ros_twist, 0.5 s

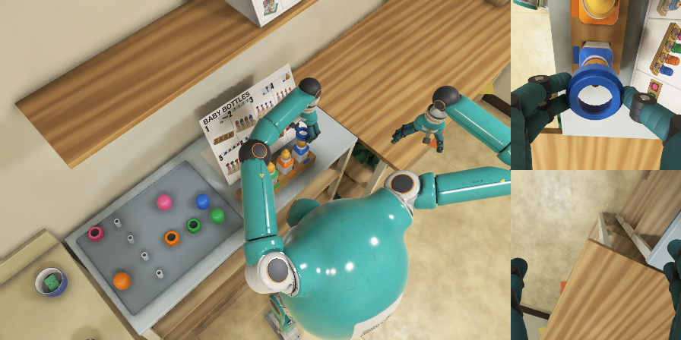R 151 -429 282, 0 0 -100, 75 66 0, 126, tips 0 -75 146, 12 74 147, -12 74 147. L 425 -172 192, -3 -1 -100, 98 20 -3, 43, tips 0 31 145, 12 -29 146, -12 -30 146. Base. Camera -221 445 1453, 41 -27 -87, -52 -85 2

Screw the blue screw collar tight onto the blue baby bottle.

right_twist: {linear: {x: 0.000, y: 0.000, z: 0.000}, angular: {x: 0.00, y: 0.00, z: 0.00}}
right_gripper: {position: 0.126}
right_thumb: {thumb_x: 0.000, thumb_y: 0.000, thumb_z: 0.000}
right_index: {index_x: 0.000, index_y: 0.000, index_z: 0.000}
right_middle: {middle_x: 0.000, middle_y: 0.000, middle_z: 0.000}
left_twist: {linear: {x: 0.000, y: 0.001, z: -0.036}, angular: {x: 0.00, y: 0.00, z: 0.00}}
left_gripper: {position: 0.028}
left_thumb: {thumb_x: 0.000, thumb_y: 0.000, thumb_z: 0.000}
left_index: {index_x: 0.000, index_y: 0.000, index_z: 0.000}
left_middle: {middle_x: 0.000, middle_y: 0.000, middle_z: 0.000}
cmd_vel: {linear: {x: 0.000, y: 0.000}, angular: {z: 0.000}}
